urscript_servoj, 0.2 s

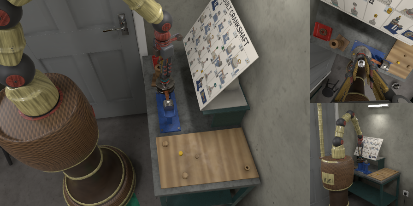R joints 0 19 34 90 0 36 170, 588 -1 267, -1 0 -100, 16 -99 0, 21. Torso joints 375. Base. Camera 302 -709 1096, 17 55 -82, 92 -39 -7
servoj([0.0041, 0.3355, 0.5972, 1.5794, 0.0019, 0.6343, 2.9709])
rq_move(214)
set_torso([0.375])
set_base([0.000, 0.000, 0.0000])

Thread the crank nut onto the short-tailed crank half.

servoj([0.0031, 0.3388, 0.5964, 1.5766, -0.0002, 0.6366, 2.9784])
rq_move(194)
